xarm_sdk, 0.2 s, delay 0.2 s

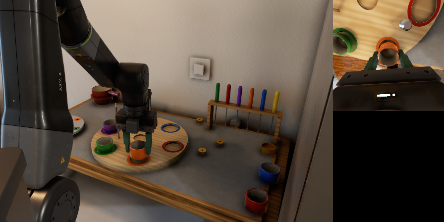R 338 -219 73, 0 0 -100, -43 -90 0, 53. Base. Camera -337 -146 511, 88 -21 -42, -23 -97 -1
arm.set_servo_cartesian([338.3, -218.7, 73.3, 180.0, 0.2, -25.4])
arm.set_gripper_position(410)
base.move(0.0, 0.0, 0.0)

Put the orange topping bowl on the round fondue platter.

arm.set_servo_cartesian([339.7, -217.5, 69.1, 180.2, 0.1, -25.5])
arm.set_gripper_position(372)
base.move(0.1, 0.1, 0.0)
